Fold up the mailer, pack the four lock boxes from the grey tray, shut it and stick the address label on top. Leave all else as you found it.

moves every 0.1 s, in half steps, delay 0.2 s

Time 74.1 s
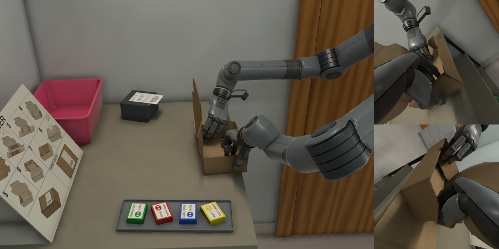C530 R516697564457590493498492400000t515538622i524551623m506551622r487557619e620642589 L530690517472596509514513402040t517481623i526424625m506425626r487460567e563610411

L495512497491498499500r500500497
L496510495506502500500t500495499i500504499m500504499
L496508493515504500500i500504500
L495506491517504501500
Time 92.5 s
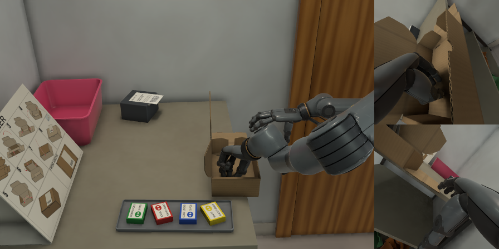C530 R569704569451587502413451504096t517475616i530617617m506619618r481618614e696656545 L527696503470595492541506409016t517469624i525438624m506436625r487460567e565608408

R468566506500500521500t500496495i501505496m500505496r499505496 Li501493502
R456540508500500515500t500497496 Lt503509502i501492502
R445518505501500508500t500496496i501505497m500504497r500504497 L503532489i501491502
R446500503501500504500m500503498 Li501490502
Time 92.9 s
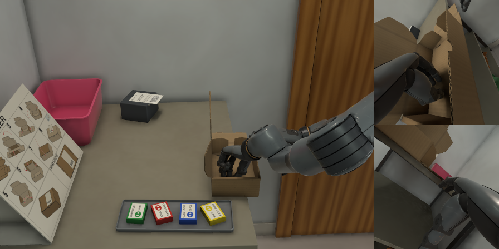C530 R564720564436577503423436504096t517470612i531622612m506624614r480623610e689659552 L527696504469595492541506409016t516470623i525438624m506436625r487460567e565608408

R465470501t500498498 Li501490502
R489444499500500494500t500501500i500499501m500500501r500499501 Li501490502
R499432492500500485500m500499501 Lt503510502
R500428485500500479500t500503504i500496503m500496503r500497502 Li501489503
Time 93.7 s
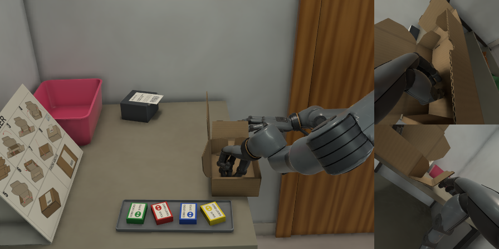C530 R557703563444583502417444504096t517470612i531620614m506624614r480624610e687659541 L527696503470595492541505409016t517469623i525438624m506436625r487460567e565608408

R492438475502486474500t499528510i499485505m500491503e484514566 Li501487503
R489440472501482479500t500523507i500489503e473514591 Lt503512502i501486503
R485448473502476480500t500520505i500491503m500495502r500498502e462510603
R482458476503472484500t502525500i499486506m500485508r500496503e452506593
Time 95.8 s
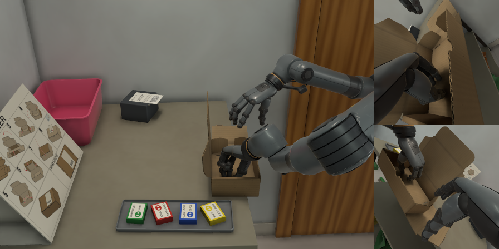C530 R547676550476597494412476459076t517501624i528591626m506596625r483596621e661661576 L527696503470595492541505409019t517471624i525434625m506436625r487460567e565607408

R463514508496534489500t500481494i499492499m500489499r501489500
R465512507499534490500t500492498i500497500m500495500r500496500e463504470 Lt501511501i501487502
R464512505499534490500t500505503i500496500m500496500r500496500e462500487
R463518503498532488500t500510503i500496500m500497500r500497500e461496502 Li501488502
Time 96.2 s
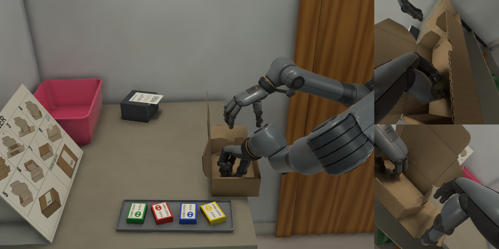C530 R541678551483598497403482481083t517485620i527585625m506584624r484585621e656663569 L527696503470595492541505409020t517471624i525434625m506436625r487460567e564607408

R465526503498528488500t500511502m500496500r500496500e461492508 Lt501510501
R469540495500524487500t500509501i500495500m500495500r500495500e463490516
R475554489501520485500t500512500i500496500e465490515 Li501489502
R482548478500516487500t500513500e473492507
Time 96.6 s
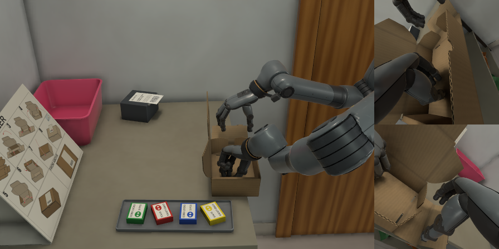C530 R534683552491600499401491504069t517495623i527581625m506581625r484581621e647662568 L527696503470595492541506409020t517472624i525434625m506436625r487460567e565608408

R488526468498514494500t499512500e480494502 Lt501509501
R493510458500510500500e486498496 Li501489502
R495504453500504500500t500509500i500495499m500497499e486498496 Lt501508501
R494502447t501506500m500498500e482494502
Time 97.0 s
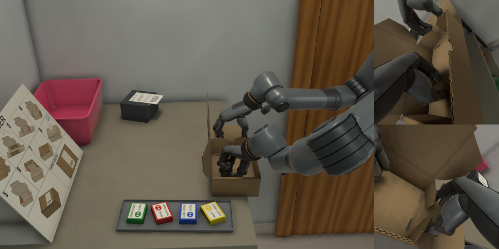C530 R532690546498600500401498516052t517509624i526578625m506578625r485578621e641660570 L527696503470595492541506409021t517472624i525434625m506436625r487460567e565608408

R494502447500496500500t501503500i500499500m500501500r500501500e478490509 Lt501507501i501490502
R496504455t501494500i501510501m500509501r499507500e482492508
R497506465499496498500t500496500i501508501m500507500r500504500 Lt501506501
R497504478t500495500i501508500m500505500r500504500 Li501490502
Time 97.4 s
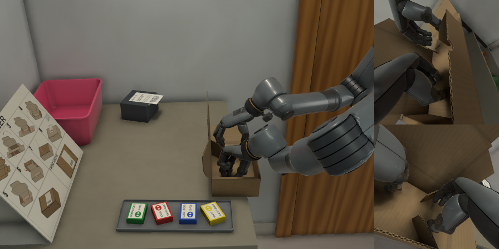C530 R532690535497600500401497515046t516515624i526576625m506579625r484580621e636659571 L527696503470595493541506409021t517473624i525435625m506436625r487460567e565608408

R496502487499496498500t500495500i500505500m500502500 Lt501505501
R496504495t501492500i501508500m500504500r500504500
R496504499499498498500t501490500i501508500m500504500 Li501491502
R496504501i501508499m500504500r500504500 Lt501504501
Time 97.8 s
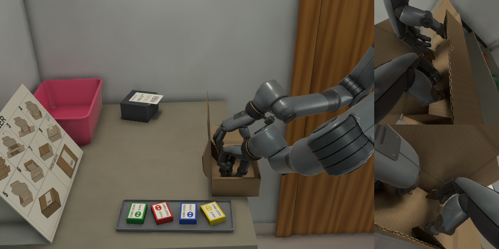C530 R532690531498600500401498513057t516510624i527584625m506584625r484584621e635659570 L527696503470595493541506409021t517473624i525434625m506436625r487460567e565608408

R494504502t500492499i501507499m500503500
R495504512t500493499i501508499m500504500r500505500
R496502527t500496500i500504500m500499500r500500499 Lt501504501i501492501
R498502545500502500500t500501500i500499500m500499500 Lt501503501
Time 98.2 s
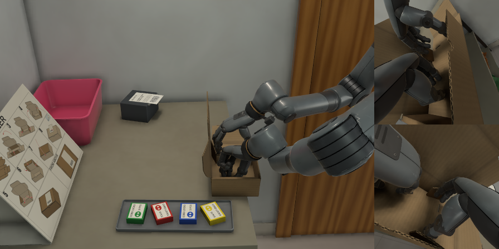C530 R532690531498600500401498513073t517501623i528592624m506588625r484588621e635659570 L527696503470595493541506409021t517472624i525434625m506436625r487460567e565608408

R499504561t500518501i499488501m500495500r500495500
R498504566500502500500t501535498i498479500m500491499 Li501494501
R496502566500502500500t503546491i498473498m500487498r500496500
R496504547500502500500t503539488i498475496m500484497r500497500 Lt501503501
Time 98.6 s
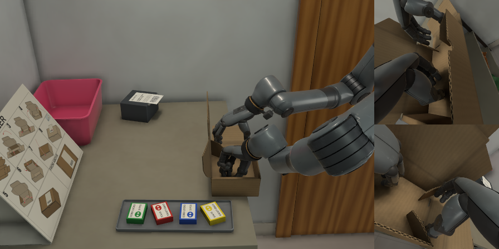C530 R533690542498600500401498514063t517507624i527589625m506586625r484586621e638658574 L527696503470595492541506409020t517471624i525433625m506436625r487460567e565608408

R496504520t499482501i501507500m500502501 Li500495502
Li500496502
hold
hold
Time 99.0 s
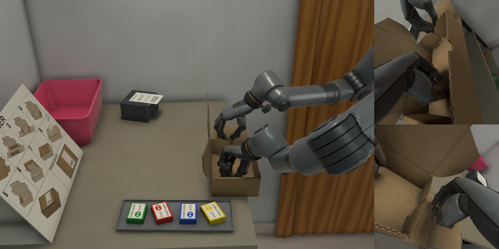C530 R533690550497600500401497515022t518534620i526571624m506576624r484583621e641658578 L527696503470595492541505409020t517472624i525434625m506436625r487460567e565608408

Lt502502500i500496501
R496504501 Lt502501500
hold
hold
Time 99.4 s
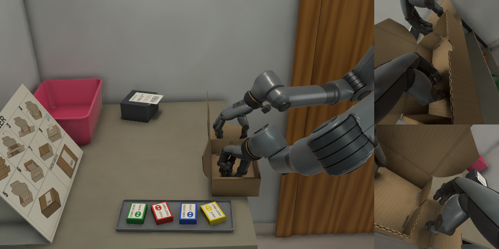C530 R533690550497600500401497515054t517511623i527582625m506582625r484583621e641658578 L527696503470595493541506409021t517473624i525435625m506436625r487460567e565608408

R496502499 Lt502500500i500496501
hold
R494502502 Lt502499500i500497501
R494502502
hold
Lt502498500
Li500498501
hold
R494508502 Lt502497500
hold
Li500499501
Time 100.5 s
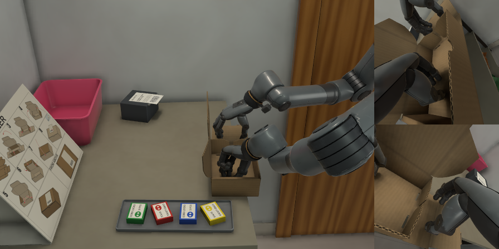C530 R533690550497600500401497515055t517511623i527582625m506582625r484583621e641658578 L527696503470595493541506409021t517472624i525434625m506436625r487460567e565608408

Lt502496500
hold
R509502501501498502500t500497500i500503500m500504500r500503500
R547500504502494514500t500491500i501509500m500509500r499509500
R586500506504488524500t500497500i500503500m500503500r500503500 Li500499500
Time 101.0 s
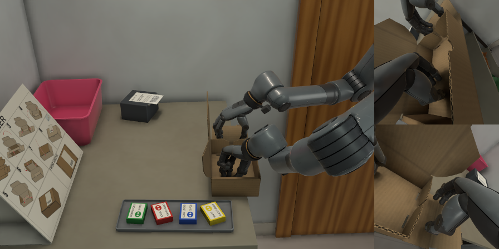C530 R533690550497600500401497515055t517511623i527582625m506582625r484583621e641658578 L527696503470595493541506409020t517472624i525434625m506436625r487460567e565608408

R603502507504486530500t500494500i501506500m500506500r499506500 Lt502496499i500500499
R599512508502488533500t500491500i501508500m500509500r499508500 Lt502496499
R590530511502494533500t500485500i501514500m500515500r499514500 L499530492t502496499i500501500
R580546512502498533500t500499500i500501500m500501500r500501500 L499530492i500502500
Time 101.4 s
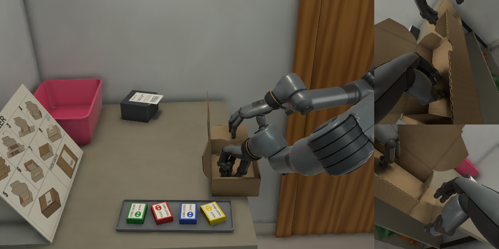C530 R548689551481598501402481508066t517506623i527588625m506588625r484588621e663659582 L527696503470595492541506409020t517471624i525434625m506436625r487460567e565608408

R568556514502500533500t500499500i500501500m500501500r500501500 L499532492i500503501
R551564515502500531500t500496499i500504499m500504499r500504500
R525576519502498525500t500487497i501513498m500513499r499513499
R506576517501498516500t500483494i502516494m500517495r498517495 Li500501500
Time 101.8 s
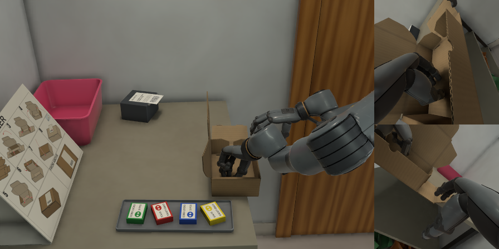C530 R567698554454589503411454505081t517498624i528596625m506596625r483596621e697655562 L527696503470595492541506409019t517471623i525435625m506436625r487460567e565608408

R499548509t500483493i502516492m500517493
R497518503r499510494e494500483 L503534489t501499500
Rm500507496r499507496e503500510
hold
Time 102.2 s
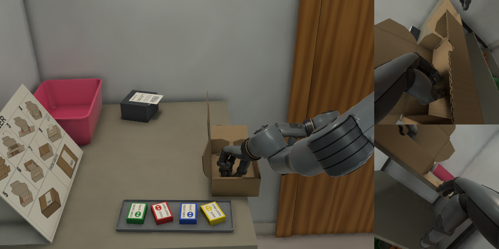C530 R568709557444583503417444504096t517481619i530611620m506613621r481612618e696656541 L527696504470595493541507409016t518469623i525435625m506436625r487460567e565608408

Lt501501501
hold
hold
Lt500502501
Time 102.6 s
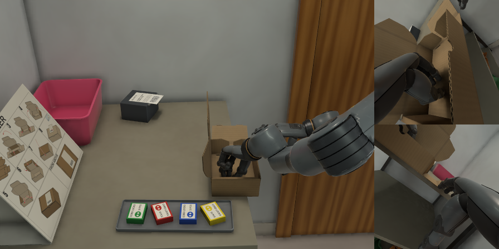C530 R569709557445583503417444504096t516475616i530618616m506620617r481619614e696656542 L527696503469595493541506409016t517468623i525435625m506436625r487460567e565608408

Re503498491 Lt500503501
R496506499t500498499i500502499m500501499r500502498e503498484 Lt500504501i500502501
R494530506500500506500t500495497i500504497m500504497r500504497e494502496
R490560516500500515500t500497499i500501499m500501499r500502499e485510519 Lt500505500
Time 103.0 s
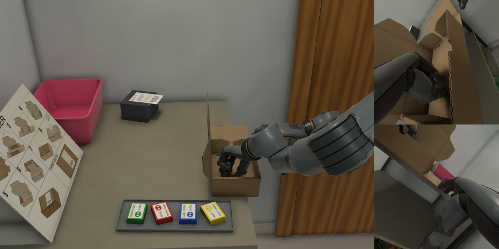C530 R569709557445583503417444504096t516475616i530618616m506620617r481619614e696656542 L527696503470595492541506409016t517468623i525435625m506436625r487460567e565608408

R477576514499498517500t500496496i501505496m500505496r499505496e468520531 Li500501500
R463578510501500516500t501498498i500502498m500501499r500501499e452526532
R447546511502502512500t501495495i501505496m500505496r499505496e444526520 L502534487t500504501
R437512506500500506500t501497496
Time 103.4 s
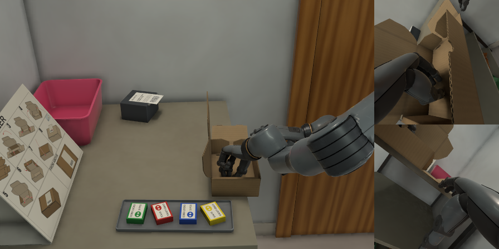C530 R566718560437578502423437504096t516471614i531622613m506623614r480623611e690659546 L527696504469595493541507409017t517471623i525437625m506436625r487460567e565608408

R456476501500500500500t500498497 Lt500503501i500499500
R483446499500500494500t500502501i500498501m500499501r500498501
R500432494499500484500m500498502 Li500499500
R502426487500500475500t500502502i500498502
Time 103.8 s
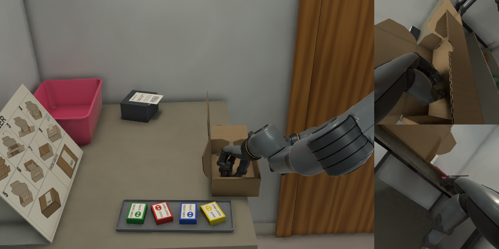C530 R556719561433574503426433504096t517467609i531626610m506627611r480627608e683661547 L527696504470595493541506409018t517471623i525437625m506436625r487460567e565608408

R500426481501496470500t500504504i500497502m500495503r500496503
R498428475500492466500t499505504i500499501m500498501r501494505
R495432472500488466500t499514508i500493503m500495502e492508547 Lt499505501
R492436469500484468500t499522510i500489505m500493502r500496503e479512585 Li500500501
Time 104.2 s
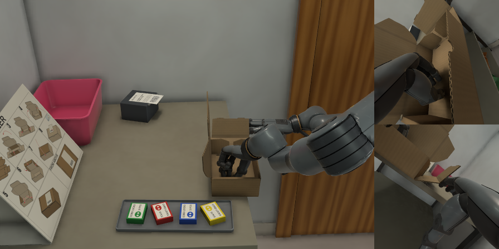C530 R557702558449586502414449502096t517471613i531621614m506623614r480623611e687660543 L527696504470595492541506409017t517470623i525436624m506436625r487460567e565608408

R488450475502480474500t500526510i499486505m500492502e465510600
R483464480502472480500t500529508i500486505m500492503r500498501e455506596
R481472485504468486500t501523503i499483507m500486507r500496503e453500589 Lt499505502i500499501
R477478486505466490500i499488506m500489507r501491506
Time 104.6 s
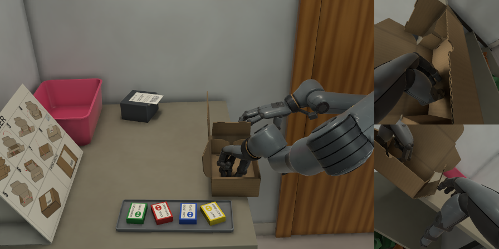C530 R557689553468595497406468490096t516494624i530610618m506616616r481618614e680662562 L527696504470595493541506409018t517470623i525436624m506436625r487460567e565608408

R475484489507466496500t501503499i500492505m500490506r501491505
R476488491506466500500t500475495i500504501m500508499r500498501 Li500499501
R476490491505464503500t500477497i500505500m500501501r501494502 Lt499507501
R474490492506466504500i501509498
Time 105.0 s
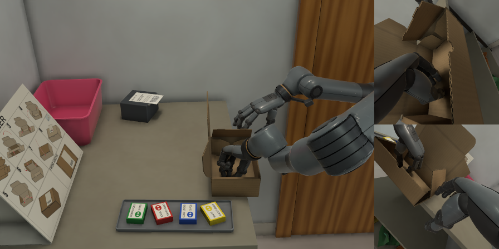C530 R553684550474596494410474466072t517511626i528597625m506603624r482609620e671660578 L527696504470595492542506409017t517469624i525436625m506436625r487460567e565608408

R480496496505478503500t500494499i501505498m500496502 Li500498500
Ri501505498
R496502499 Lt499507501
hold
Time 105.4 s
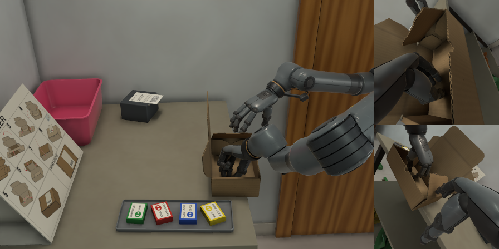C530 R549682549473596493419473448096t517489623i529605624m506606624r482605621e665657586 L527696504470595492541506409017t517470624i525437625m506436625r487460567e565608408

Lt499508501
hold
Ri500501500 Lt499509501i500498501
Rr500495500
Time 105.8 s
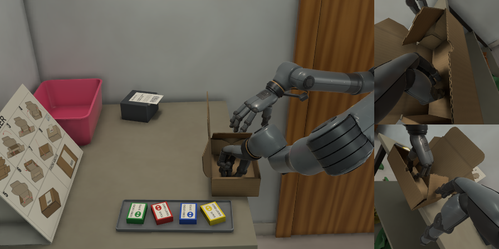C530 R549682549473596493419473448096t517489622i529604624m506605625r482605621e665657586 L527696504470595492542506409017t517470623i525436624m506436625r487460567e565608408

Rt500499500m500501500r502473498
Rt500498499i500502499r505442477
Rm500502500r504442452
Rt500499500r502464453
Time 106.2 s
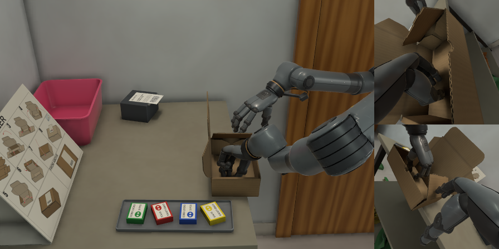C530 R549682549473596492419473448096t517488622i529604624m506606625r484589621e665657586 L527696504470595492541506409019t516472623i525436624m506436625r487460567e565608408

Rm500501500r500490469 Lt500506501
Rr500499490 Li500497501
Ri500501500r500500494
Lt501505501
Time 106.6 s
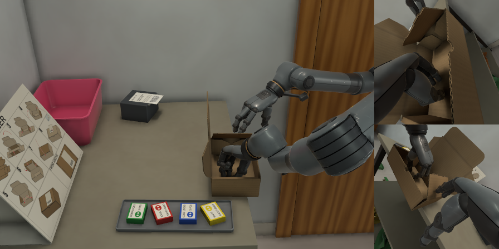C530 R549682549473596493419473448096t517487622i529606623m506607625r487540571e665657586 L527696504470595493541506409019t516472623i525436624m506436625r487460567e565608408

R493502498500496500500t500502501i500498501m500497500
R487500498501486502500
R482498497502480506500t500504501i500496501m500496500
R482498497502478506500t500506502i500498501r500500499 Lt501504501
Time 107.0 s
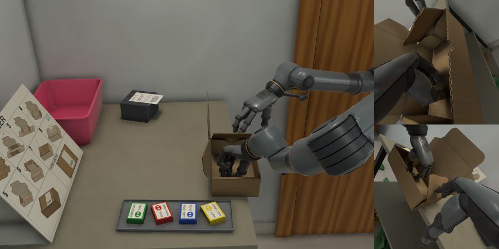C530 R549682548473596492421473446096t517488622i529605624m506606625r487540567e665656587 L527696504470595493541506409019t516472623i525436624m506436625r487460567e565608408

R482498497502478506500t500518504i499492503m500490501r500500497
R480498498502478506500t500527504i499487503m500486501
R480498498502478506500t500528502i499486502m500486500r500500497 Li500497502
R482498495502478506500t501533497i499483501m500484498r500500497
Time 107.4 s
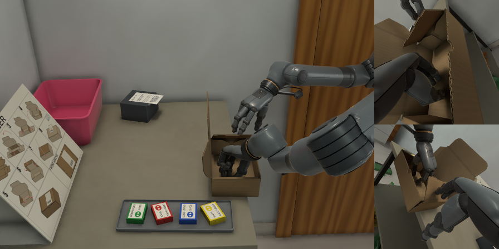C530 R545681548469594488434470432076t517504626i528596626m506596625r487540565e659652595 L527696504470595493541506409019t516471623i525436624m506436625r487460567e565608408

R482500495502478506500t501520496i500491499m500490499r500500497 Lt502503502
R481500493500474506500t501516494i500492497m500488498r500500497 Lt502503501
R479502494500472506500t501506496i500495496m500494499 Li500496501
R479502492498472507500t500491500i501502498m500501500r500500501 Lt502503501
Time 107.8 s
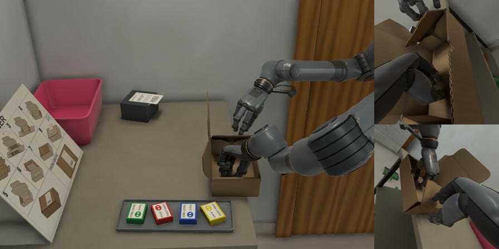C530 R542680547466593483448467421028t518534623i526578628m506580624r487540561e653648600 L527696504469595493541506409019t516471624i525436625m506436625r487460567e565608408

R479502492498474507500t499486502i500499499m500497501r500500505 Li500496501
R479500492496474508500t498478502i500505499m500503501r500500506
R478502490496472508500t499487501i500501499m500499501
R477504488498470507500t499487501i501508500m500506501
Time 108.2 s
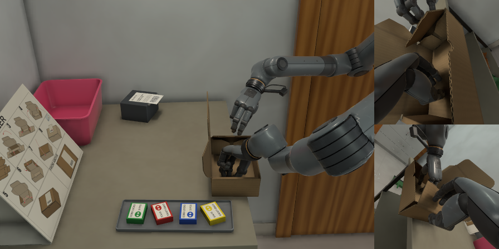C530 R539679545465591476465464414033t518527623i526576625m506578624r487540564e647645601 L527696503469595493541506409018t516471624i525436625m506436625r487460567e565608408

R479506486497468505500t500496500i500503500m500501500 Lt502503500i500496500
R479508481497468503500t500493500i501509500m500506500
R480510477497468503500t500498500i500505500m500501500
R482512476499470503500t500497500i501506500m500502500
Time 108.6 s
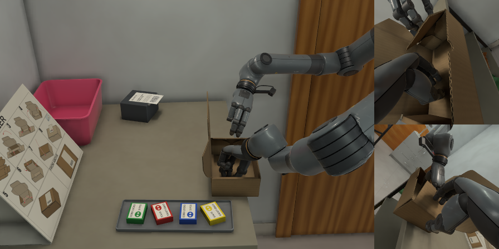C530 R536680542467588465488460409050t517513624i527580624m506581625r487540567e638644600 L527696503470595492541506409018t516471624i525435625m506436625r487460567e565608408

R487518479507478502500 Li500498501
R493524485523494499500 Lt503504501
R496528489530506496500t500502500i500496500m500498500
R498528492533510498500t500506500i500497501
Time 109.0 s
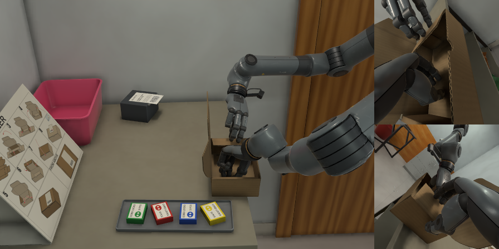C530 R534683537472590465506465406057t517510624i527586624m506583625r487540567e627642596 L527696503470595492541506409019t516471623i525434624m506436625r487460567e565608408

R499526496531510498500t501515499i499492500m500493499r500500498 Li500499502
R497524499525508498500t502528495i499486499m500487497r500500497
R498522501521506500500t502528493i499484498m500486496
R499518503518506498500t501514497i499490499m500493499r500500497
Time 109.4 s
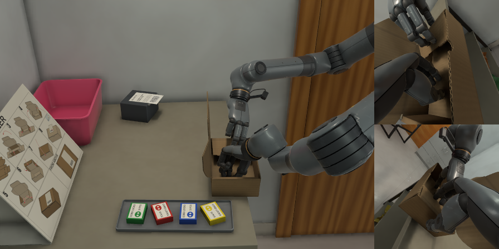C530 R534687536472595485500485401044t517519623i527582625m506578624r487540566e627641597 L527696503470595493541506409019t517471623i525435625m506436625r487460567e565608408

R499516498514504498500t502507498i500496499m500499500r500500497
R499518496512502498500t502501500i500501500m500502501 Lt503501501
R497518499510502499500t503512497i499492499m500492499r500500497
R498514501502500499500t502514497i499491499 Li500496501
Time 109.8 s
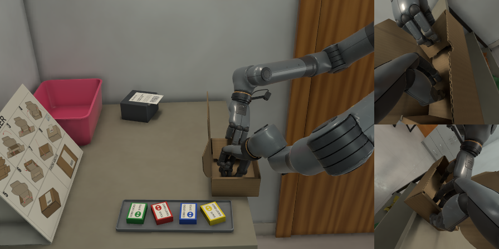C530 R534690538472596500495498400025t517530621i526573624m506571622r487540562e626640597 L527696504469595493541506409019t517472624i525436625m506436625r487460567e565608408

R497510505496498499500t502519494i499488498m500488497r500500497 Lt503501501
R497508505493498498500t503519493r500501498
R497508503491498499500t503521493i499490498m500489497
R497508503491498499500m500488496r500502499 Li500497500
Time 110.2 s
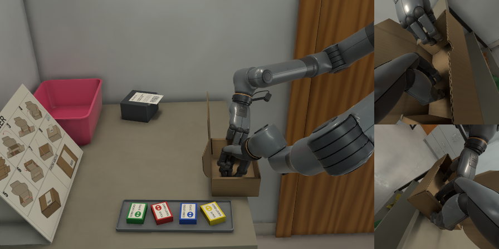C530 R535691539472596499496498400015t516535621i525567623m506565622r487540559e626640597 L527696503469595492541506409019t517471624i525435625m506436625r487460567e565608408

R497510505491498499500t504522492i499488497m500487495
R497510505491498499500t504524490i499486496m500485494 Lt502502500
R497510505489496499500t504524490i499485496m500484494
R496510508483494499500t504525490 Lt502503500i500499501
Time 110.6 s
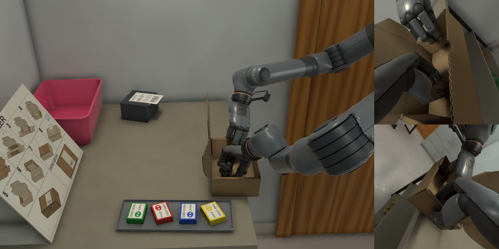C530 R535691539472596494497492400013t516536621i525567624m506565623r487542558e627641598 L527696503470595492541506409018t517470624i525434625m506436625r487460567e565608408

R496508508474492498500t505525489i499484495m500483493 Li500500501
R496506508472492498500t505525489m500482492
R496504506473492500500t505525488i499482494m500481490
R494502506471492501500
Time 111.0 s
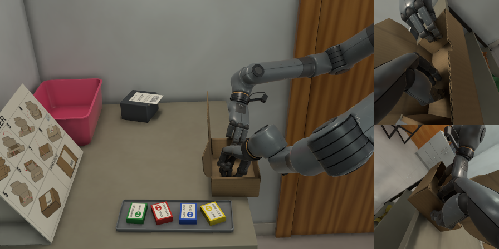C530 R535691540472594479502478402011t516538621i525567624m506565624r487542558e628641597 L527696503470595493541506409019t517471623i525435625m506436625r487460567e565608408

Rt505525488i499482494m500480490 Li500499501
R495502497504502499500t505527487i499482493m500479489r500500499
R498502492525508498500
R497504490535510497500
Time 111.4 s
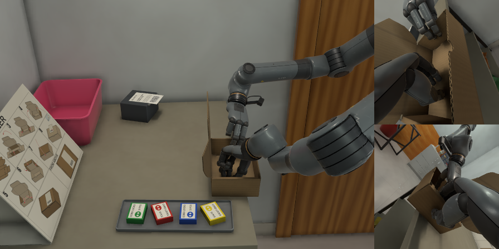C530 R535692541473590467505467406003t517541620i525561623m506561623r487542557e628643596 L527696504470595493541506409019t517472623i525436625m506436625r487460567e565608408

R498506492531510498500
Rt505527486i499487495r500501500 Lt503500501
hold
hold
